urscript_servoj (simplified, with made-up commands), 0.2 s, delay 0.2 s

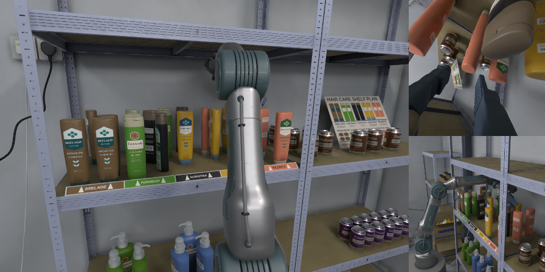R joints 12 14 73 -50 67 68, 597 -299 1267, 26 -77 -58, 95 33 -1, 53. Torso joints 43. Base. Camera -296 193 1333, 93 -29 -22, -29 -96 1
servoj([0.2106, 0.2445, 1.2778, -0.8688, 1.1667, 1.1936])
rq_move(106)
set_torso([0.043])
set_base([0.000, 0.000, 0.0000])

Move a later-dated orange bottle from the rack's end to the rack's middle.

servoj([0.2630, 0.2848, 1.2361, -0.7590, 1.1599, 1.1097])
set_base([0.000, 0.000, 0.0001])
